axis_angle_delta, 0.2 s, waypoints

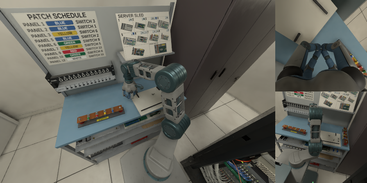R 510 10 118, 0 0 -100, 1 100 0, 8, tips 0 -14 157, 14 0 157, 0 13 157, -13 0 157. Base. Camera 16 134 674, 67 -25 -70, -35 -94 0

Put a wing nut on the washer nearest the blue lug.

position: -0.9 3.1 -0.1; rotation: 0.00 0.00 1.00 28.5; gripper: 0.0; thumb: 0.0 0.3 -0.1; index: -0.6 0.0 -0.3; middle: 0.0 -0.5 -0.3; ring: 0.6 0.0 -0.3
base: 0.0 0.0 0.0
